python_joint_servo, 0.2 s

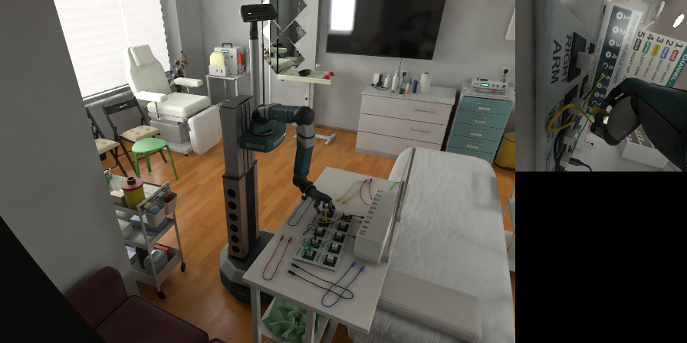R joints 30 70 118 -83 -65, 515 -292 921, 34 -83 -44, 94 29 17, 1, tips 19 36 106, 18 58 108, 7 45 62. Torso joints 798. Base. Camera 770 -1611 1915, -37 79 -49, 91 41 -3
arm.servo_j([0.526, 1.216, 2.059, -1.448, -1.143])
arm.gripper.move(0.001)
arm.move_thumb(0.019, 0.036, 0.106)
arm.move_index(0.018, 0.058, 0.108)
arm.move_middle(0.007, 0.045, 0.062)
torso.move(0.798)
base.move(0.000, 0.000, 0.000)

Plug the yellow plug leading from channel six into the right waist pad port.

arm.servo_j([0.529, 1.224, 2.055, -1.452, -1.142])
arm.gripper.move(0.000)
arm.move_thumb(0.019, 0.042, 0.104)
arm.move_index(0.019, 0.053, 0.105)
arm.move_middle(0.007, 0.045, 0.063)
